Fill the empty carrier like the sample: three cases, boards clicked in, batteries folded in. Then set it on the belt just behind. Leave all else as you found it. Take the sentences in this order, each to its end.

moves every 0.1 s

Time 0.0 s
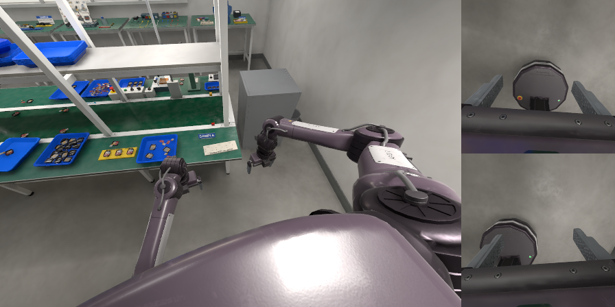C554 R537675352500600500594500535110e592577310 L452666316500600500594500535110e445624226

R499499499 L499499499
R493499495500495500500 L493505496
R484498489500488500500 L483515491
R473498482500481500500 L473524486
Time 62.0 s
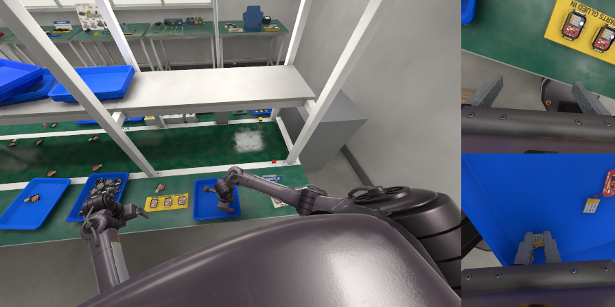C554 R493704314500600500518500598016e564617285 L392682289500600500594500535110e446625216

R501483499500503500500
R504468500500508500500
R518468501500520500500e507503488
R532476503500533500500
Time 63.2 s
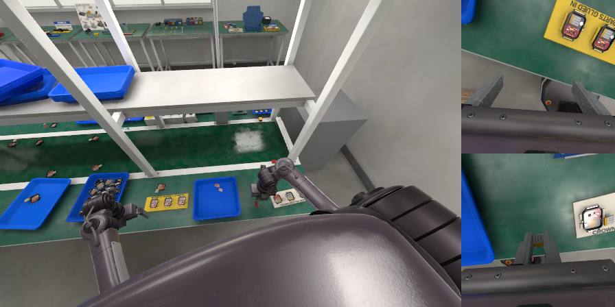C554 R539691319500600500600500498016e586616261 L392682289500600500594500535110e445625216

R547500504500538500500
R547500504500538500500
R547499504500538500500
R547499504500539499500
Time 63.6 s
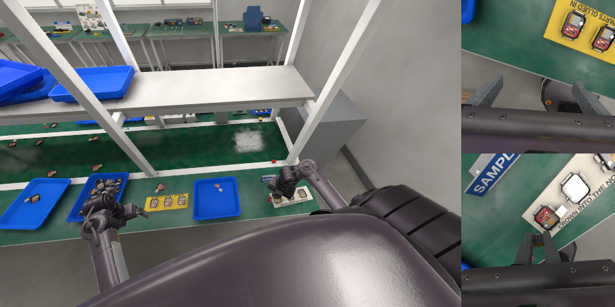C554 R560691321499600500582501443016e590614253 L392682289500600500594500535110e445625216

R546499505500539499500
R546500504500538500500
R546502504500537500500
R544505503500535499500
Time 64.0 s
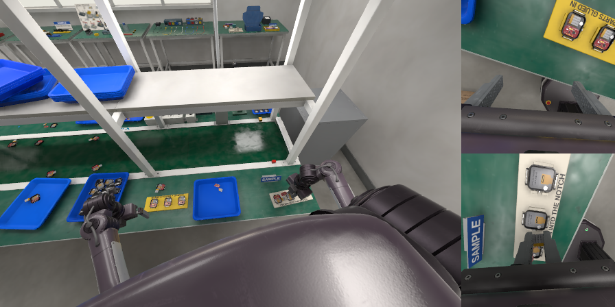C554 R580692323499600500537500407016e589614249 L392682289500600500594500535110e445625216

R533509503500525499500
R522513502500514499500
R511509501
R503502499501501500500
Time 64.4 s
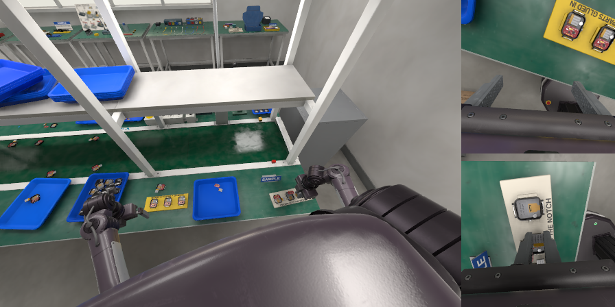C554 R588696324500600500519500402016e589614249 L392682289500600500594500535110e445625216

hold
hold
hold
hold
R498499500
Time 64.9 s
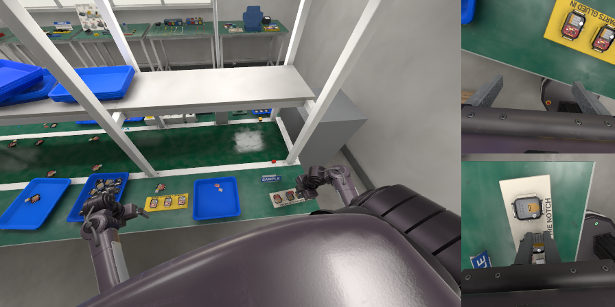C554 R588696324500600500519500402016e590614249 L392682289500600500594500535110e445625216

hold
hold
hold
R499506499
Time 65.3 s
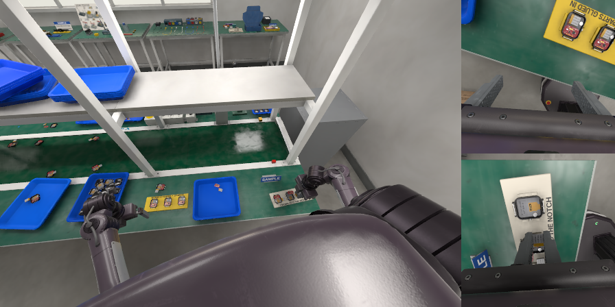C554 R588696325500600500519500402016e589614249 L392682289500600500594500535110e445625216

R499513499500499499500
R500513499
R500509499500500500508
R500504499
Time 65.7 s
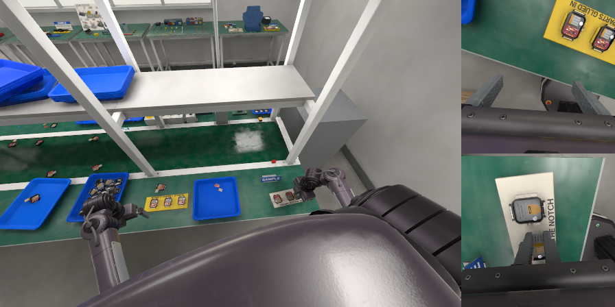C554 R588702324500600500520500402016e589614249 L392682289500600500594500535110e445625216

hold
hold
hold
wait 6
R500499498
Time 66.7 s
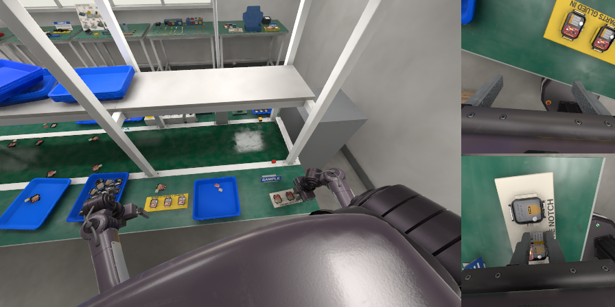C554 R588701324500600500519500402024e589614249 L392682289500600500594500535110e445625216

hold
hold
hold
R495494503
R489490507500499500500
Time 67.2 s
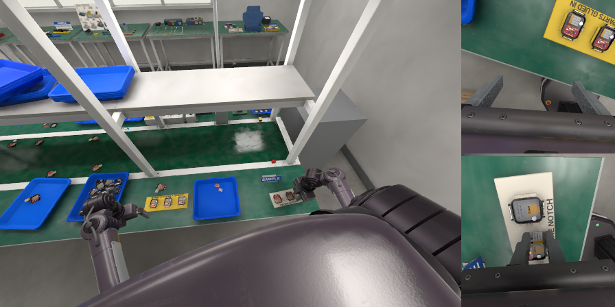C554 R587701325500600500519500402024e589614250 L392682289500600500594500535110e445625216

R482492512
R478497515500498500500
R482502512
R489505507
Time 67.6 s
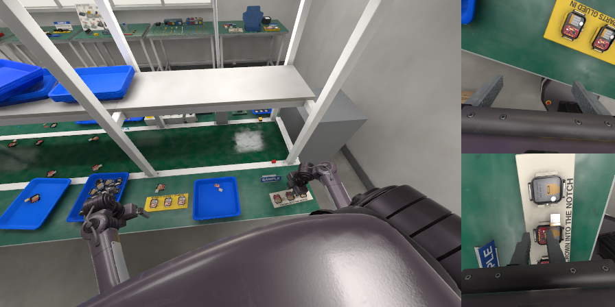C554 R580699331500600500522500402024e586616255 L392682289500600500594500535110e445625216

R495506502
R499507500
R500508499
R500510499
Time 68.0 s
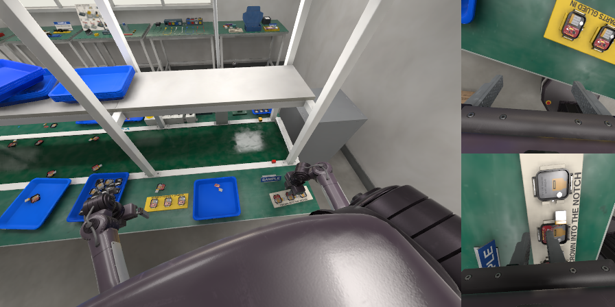C554 R579702332500600500522500402024e586616257 L392682289500600500594500535110e445625216

hold
R500510499
hold
hold
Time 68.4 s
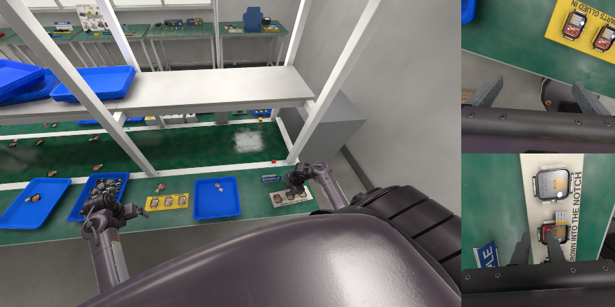C554 R579702333501600499522499402025e586617258 L392683290500600500594500535110e446625217

R499492499
R495476499501502501500
R480469500502505500500e477511495
R461475499501508500500e453518497
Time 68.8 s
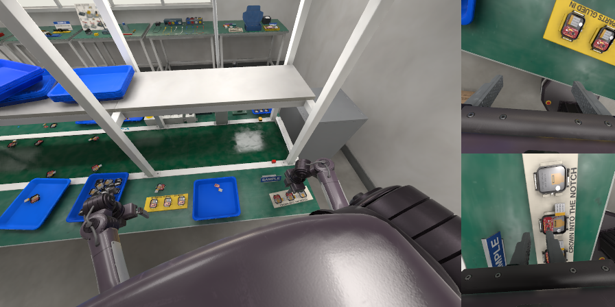C554 R574694331500600500518500402024e580619255 L392682289500600500594500535110e444625215

R447485499501509500500e440518495
R441494500500510500500e447512490
R441499501500510499500e466505489
R442499502500509500500
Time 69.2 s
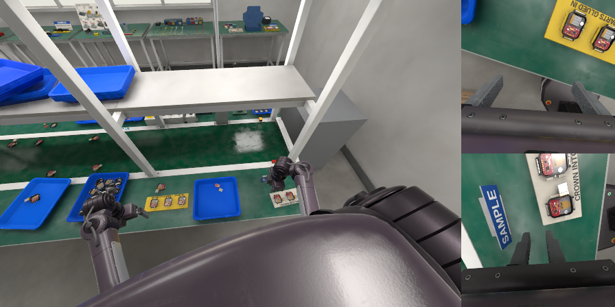C554 R551691333500600500504500400024e559624252 L392682289500600500594500535110e446625216

R443500500500509500500
R443499501501510500500e494500501
R442500501501510500500e493500503
R442500501500509500500e491501510
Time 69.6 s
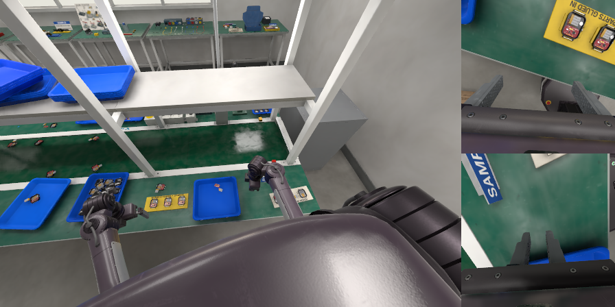C554 R525691333500600500489500401024e555625252 L392682289500600500594500535110e445625216

R442499501500509500500e489501516
R442499501501510501500e486500518
R443501501501510501500e482499521
R446503501501509500500e478497522
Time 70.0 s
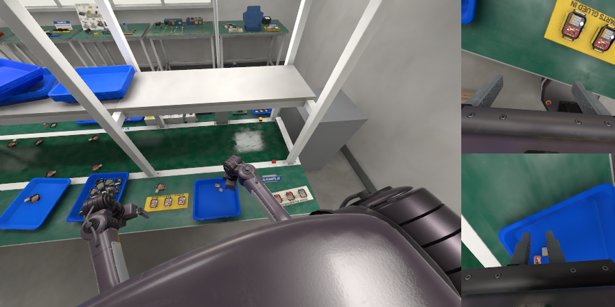C554 R502691334500600500477500403024e549625260 L392682289500600500594500535110e446625216

R459509501500506500500e480497518
R474514500500503501500
R489510500
hold
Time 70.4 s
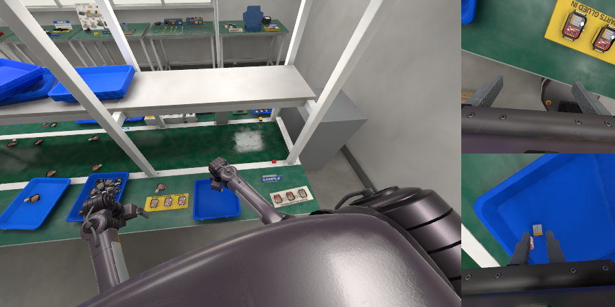C554 R487695334500600500469500405024e543624265 L393682289500600500594500535110e446625215

hold
R501499499
hold
hold
R501500500
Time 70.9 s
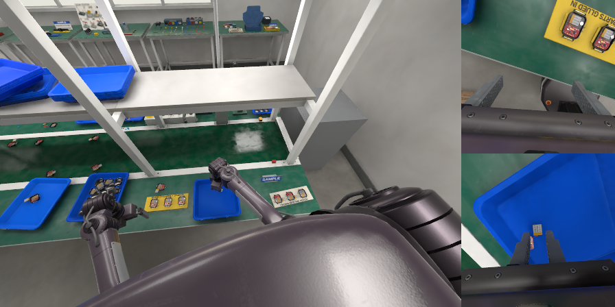C554 R486695334500600500469500405024e543624265 L393682289500600500594500535110e446625216

hold
hold
hold
R502510499
R503519499500499500500
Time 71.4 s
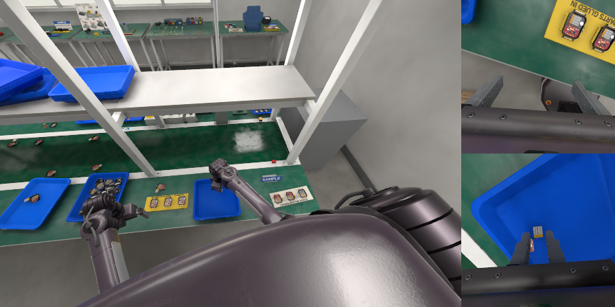C554 R487699334500600500469500405024e543624265 L392682289500600500594500535110e446625216

R503518499
R502513500
R501507499
hold
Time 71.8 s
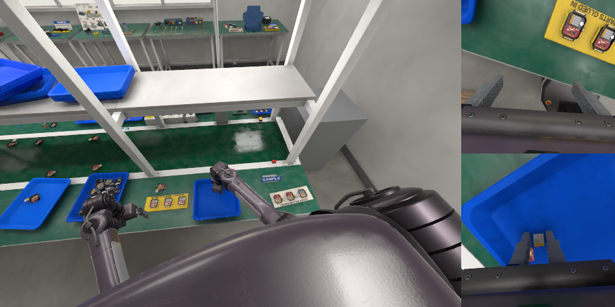C554 R487704334500600500470500405024e542623266 L392682289500600500594500535110e446625216

hold
R501500499500500500490
hold
hold
hold
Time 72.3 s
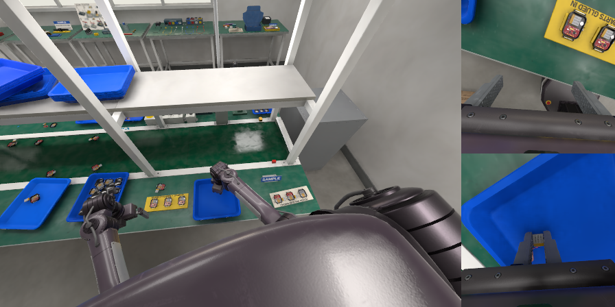C554 R487704334500600500470500405016e542623267 L392682289500600500594500535110e446625216

R501499499501500500497
hold
R501500499500500500500
hold
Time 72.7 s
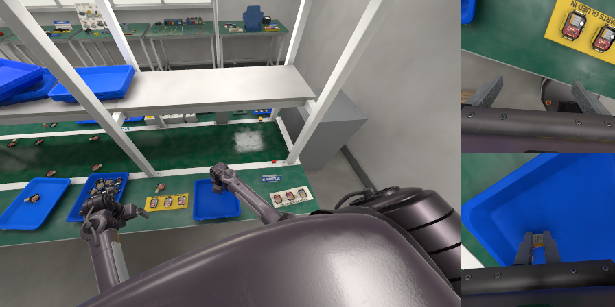C554 R487704334500600501470501405016e543623266 L392682289500600500594500535110e446625216

hold
R502482500500499500500
R506466499500498500500
R523467498500496500500
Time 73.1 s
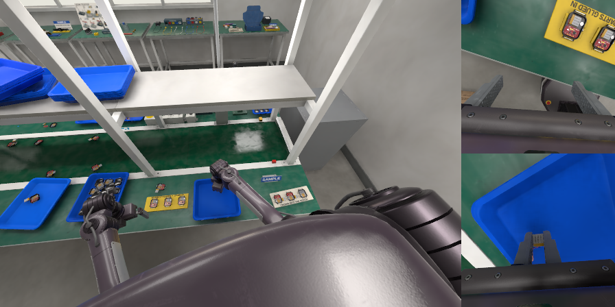C554 R488696334500600500472500404016e544624264 L393682289500600500594500535110e446625215

R543478497500495500500
R556489497500494500500
R559496497500493500500
R560499497500493500500
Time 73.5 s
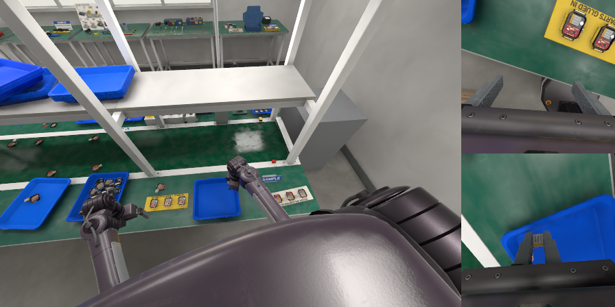C554 R509690333500600500481500402016e552625254 L392682289500600500594500535110e446625216

R559500497500493499500
R558500497500493499500
R559500496500493500500
R559500496499493500500
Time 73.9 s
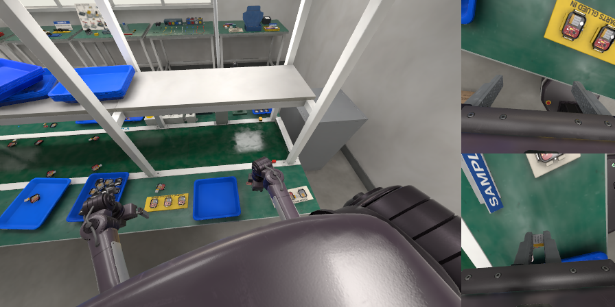C554 R535690332500600501491500400016e554624244 L392682289500600500594500535110e446625216

R558500497500493499500
R559500496500494499500e498500502
R559499496500494500500
R559499497500493500500
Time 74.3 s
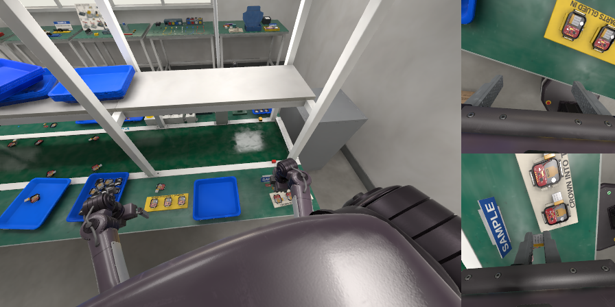C554 R561690331500600500502500400016e551624244 L392682289500600500594500535110e445625216

R559500497500493500500
R559499496500494499500
R558499496500494499500
R558500497500493500500
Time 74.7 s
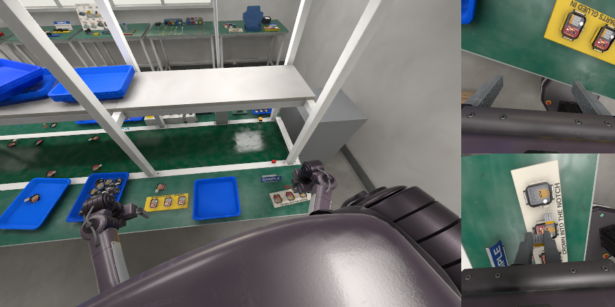C554 R583691329500600500511500401016e553625250 L392682289500600500594500535110e445625216

R556503497500493500500
R542509497e528497512
R527514497500498499500
R513510497
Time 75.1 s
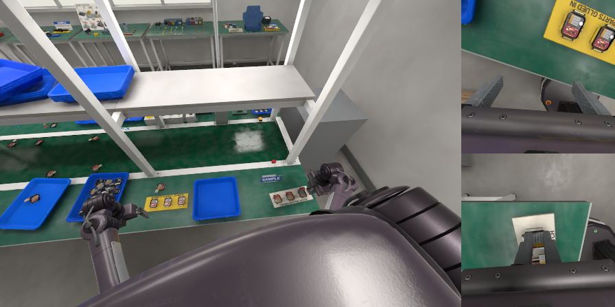C554 R605695328500600500519500402016e562624255 L392682289500600500594500535110e445625216

hold
hold
hold
hold
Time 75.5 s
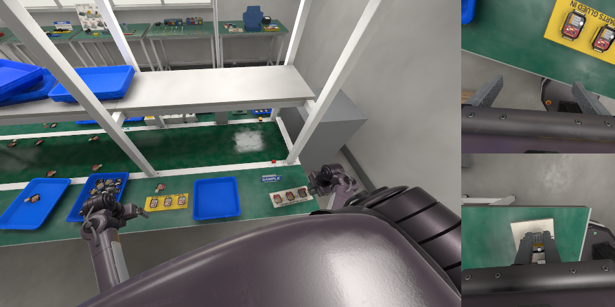C554 R606696328500600500519500402016e564624255 L392682289500600500594500535110e445625216

hold
R501506499
R501513499
R501513499
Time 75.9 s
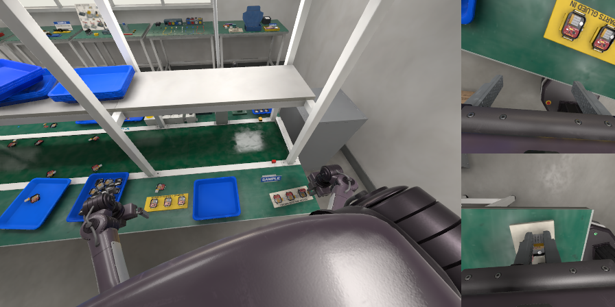C554 R606699328500600500519500402016e566623255 L392682289500600500594500535110e445625216

R500509500500499500508
R500504500
R499501499
hold
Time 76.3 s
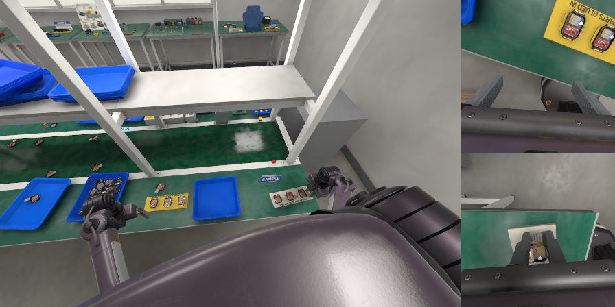C554 R606701328500600500520500402024e567623255 L392682289500600500594500535110e445625216

hold
hold
hold
R495494502
R490489507
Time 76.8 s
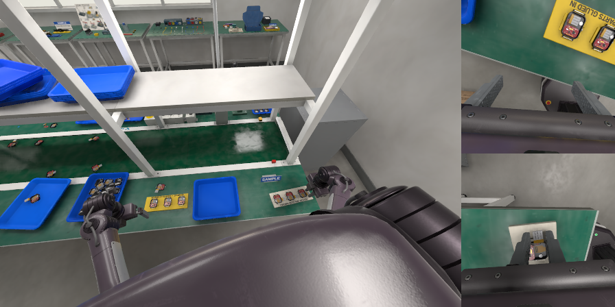C554 R605700329500600500520500402024e566623255 L392682289500600500594500535110e445625216

R482491513
R478496515500499500500
R482501512
R489504507
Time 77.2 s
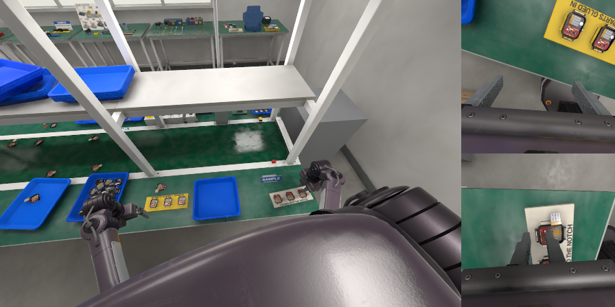C554 R597699335500600499521499402024e564624257 L392682289500600500594500535110e445625216

R495507502
R499508500
R500508499
R500510499
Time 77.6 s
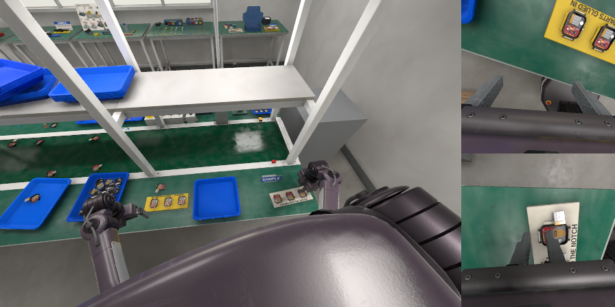C554 R597702336501600500521499402024e566623258 L392682289500600500594500535110e446625216

hold
R500510498
R500509498501499501500
hold
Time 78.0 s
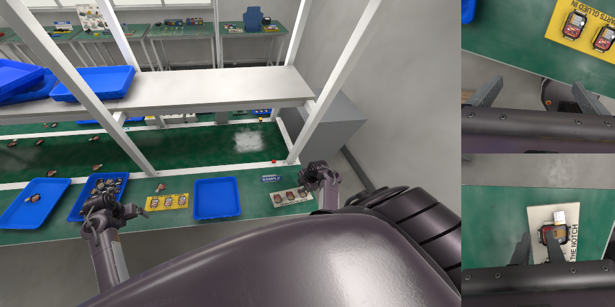C554 R597702336501600500521499402024e567623259 L392682290500600500594500535110e446625217

hold
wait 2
R502494498499500507500
R507482495498500513500
R517484491496500520500
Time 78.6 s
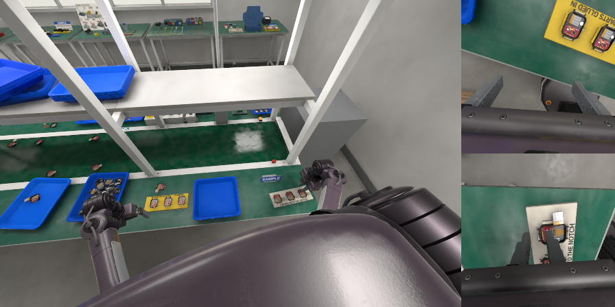C554 R597699336494600498521499402024e562624264 L392682289500600500594500535110e445625216

R521495486494500527500
R520500487494500529500e535477548
R518499490495500526500e548473532
R514498492496500520500e547475518
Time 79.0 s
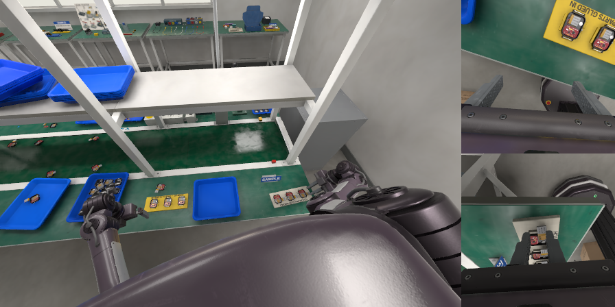C554 R606698330456590490521500402024e575615282 L392682289500600500594500535110e445625215

R507497495e527485508
R500498497500500502500e507496502
hold
hold
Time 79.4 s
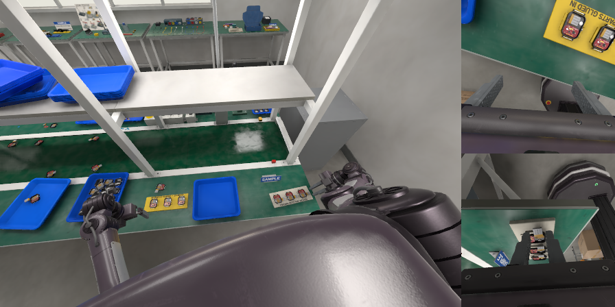C554 R609697329445583489521501402024e581611284 L392682289500600500594500535110e445625216

hold
R497505500500497500500
R495509499500494500500
R494509498
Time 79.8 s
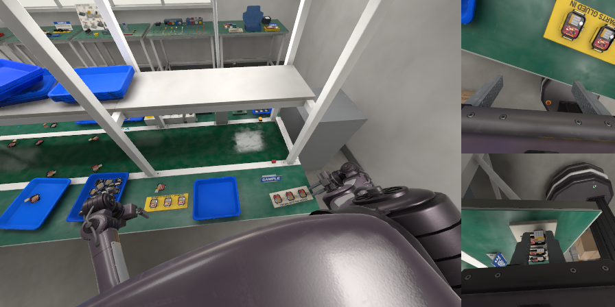C554 R608699329445583486526500403024e583610285 L392682289500600500594500535110e445625216

R494507497500499499500
R496504498
R497501498500500500491
hold
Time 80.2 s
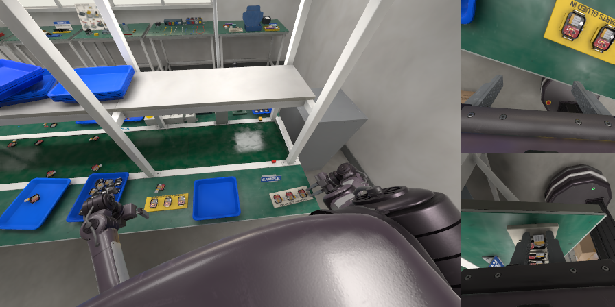C554 R606702329446583485527500404024e583611284 L392682289500600500594500535110e445625216

hold
hold
R499499499
hold
hold
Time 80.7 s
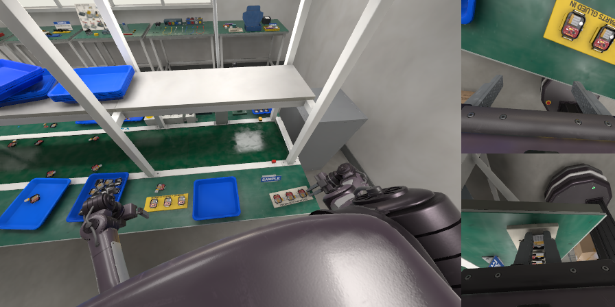C554 R606702329446583485526500404016e583611284 L392682289500600500594500535110e445625216

hold
R500499499500500499500
R500498499502500492500
R500498498504500484500
R499497497506500478500
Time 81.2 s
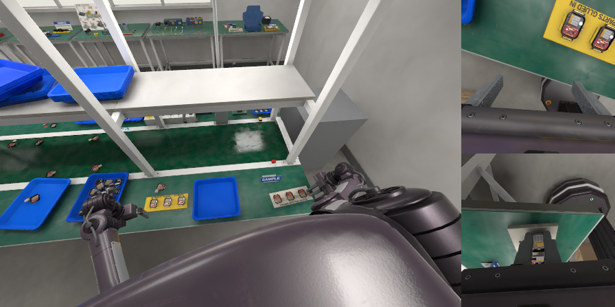C554 R606701329460591489526499404016e574616280 L392682289500600500594500535110e445625216

R499496497507500473500
R499495498508500470500
R499494498509499469500
R498495499509499469500
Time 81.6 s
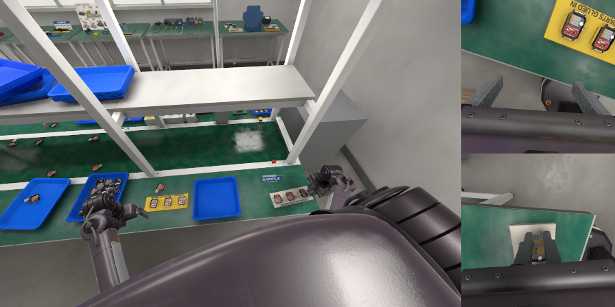C554 R607699328505600500526499404016e564624257 L392682289500600500594500535110e445625216

R496496500509500471500e534487439
R495497500509500473500e546479459
R495497500508499474500e556474484
R496498498506499478500e550476504
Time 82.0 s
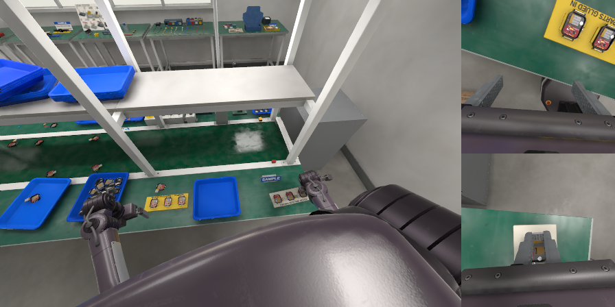C554 R605698329544589512527499404016e584615239 L392682289500600500594500535110e445625216

R497499498505500484508e536482515
R498500498503500491500
hold
hold
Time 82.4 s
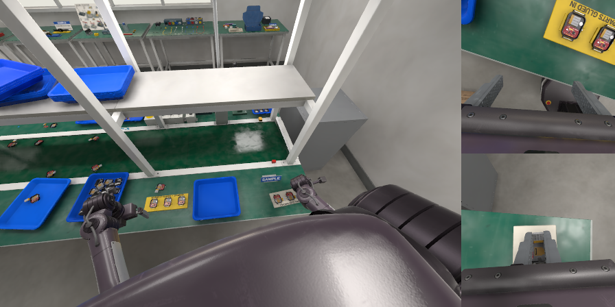C554 R604698328554583515526500404017e594610243 L392682289500600500594500535110e445625216

R499499498500500500500
hold
hold
R500499500
hold
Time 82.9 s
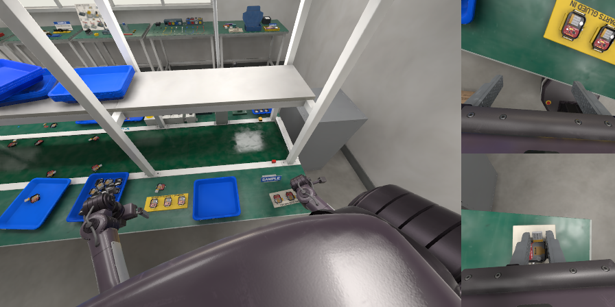C554 R604698328554583515527500404024e594610243 L392682289500600500594500535110e445625216

hold
R500499499500500501500
R503497501498500509500
R506496502496500517500
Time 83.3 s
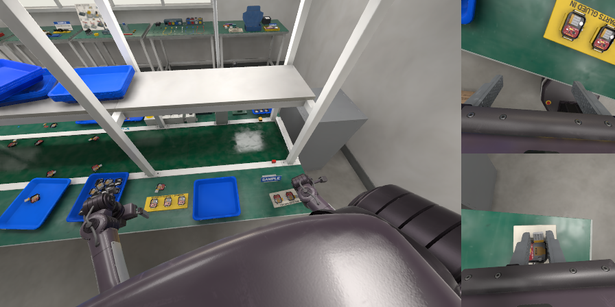C554 R604697329549586513527500404024e590612240 L392682289500600500594500535110e445625216

R510496501494500521500
R511498500493500523500e446525518
R511500500493500523500e455520536
R509501499494500522500e468513547
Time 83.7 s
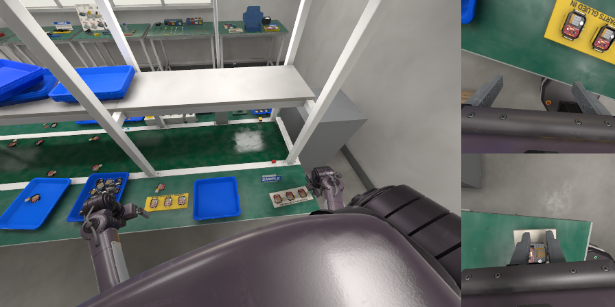C554 R609697330518598504527500404024e568622246 L392682289500600500594500535110e445625216

R506501495496500517500
R504500490498500510500
R501499488499500504500
R497500491
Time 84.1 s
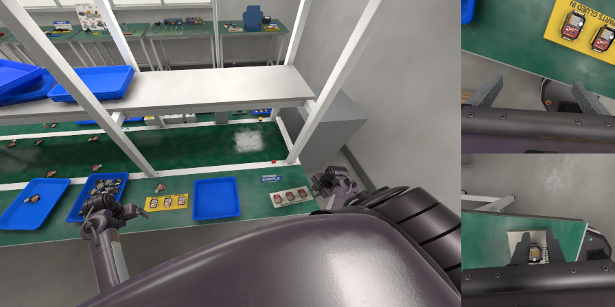C554 R610698327500600500527500404024e561624256 L392682289500600500594500535110e445625216

R493500494
R491499496
R489499496
R489499496
